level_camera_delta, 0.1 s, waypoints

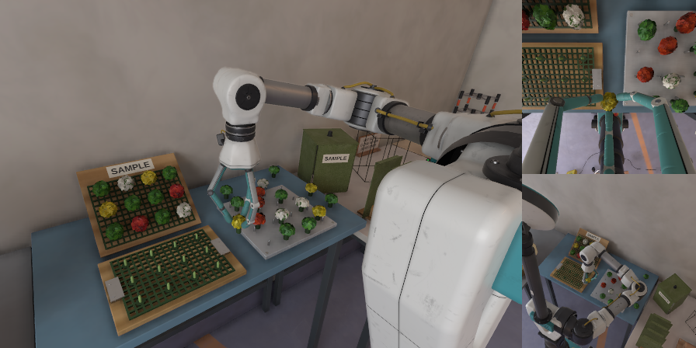R -28 416 556, 1 100 0, 100 -1 9, 30, tips 0 -20 199, 19 11 199, -19 11 199. Base. Camera 1345, 3 47 88, 100 -6 0

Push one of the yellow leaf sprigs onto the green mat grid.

R397500445500499501485t500507497i489493496m511493496 B500499500
